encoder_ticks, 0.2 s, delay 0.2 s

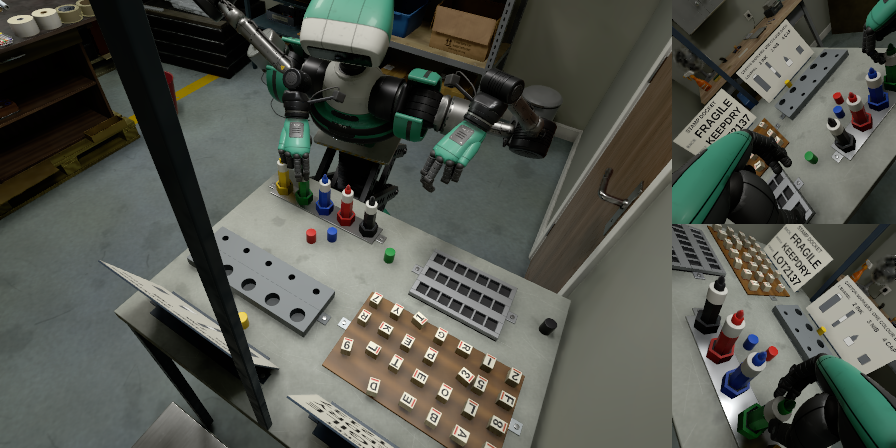R joints 169 30 -121 131 100 -48 72, 407 8 967, -1 0 -100, 91 41 -1, 20, tips 15 30 124, 24 65 125, 7 65 125, -10 42 56, -22 42 51. L joints 149 97 -88 123 108 -93 8, 386 340 1062, 0 0 -100, -91 42 0, 47, tips 15 -16 125, 24 -78 126, 7 -77 125, -10 -40 66, -21 -39 60. Torso joints 138. Base. Camera 1084 399 1639, -61 -26 -75, -43 90 3
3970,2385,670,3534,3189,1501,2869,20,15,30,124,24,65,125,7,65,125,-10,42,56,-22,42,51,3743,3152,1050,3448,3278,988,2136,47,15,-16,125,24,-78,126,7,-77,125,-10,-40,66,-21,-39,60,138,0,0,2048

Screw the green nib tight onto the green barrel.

3824,2230,834,3414,3195,1063,3420,5,17,48,119,23,57,123,6,57,122,-10,43,56,-21,42,51,3743,3152,1049,3448,3278,989,2136,46,16,-16,125,24,-78,126,7,-77,125,-10,-40,65,-21,-39,59,138,0,0,2048
